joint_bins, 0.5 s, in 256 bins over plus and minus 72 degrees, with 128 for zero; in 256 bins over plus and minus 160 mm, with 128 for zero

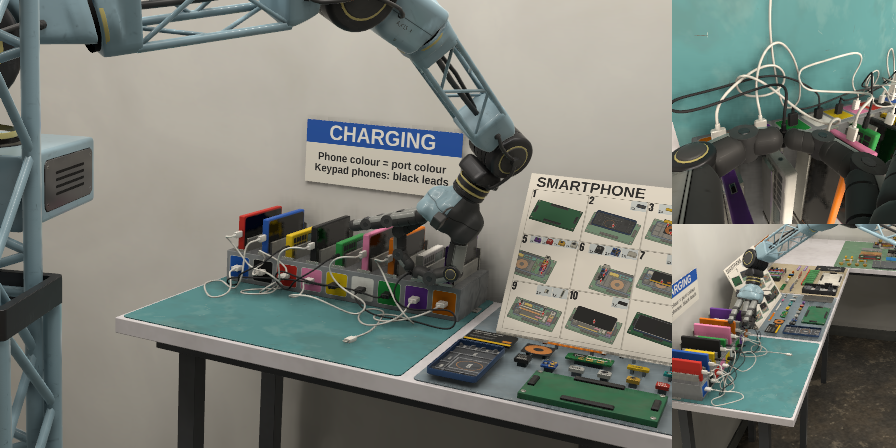R joints 57 73 21 57 8 67 -122, 697 -507 87, 16 49 -86, 29 81 52, 0, tips 0 -13 158, 30 126 156, 0 10 161, -30 124 158. Torso joints 644. Camera -938 -542 495, 97 10 -20, 12 -99 5

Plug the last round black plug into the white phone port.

127 130 128 124 128 130 128 0 128 128 128 128 128 128 128 128 128 128 128 128 128
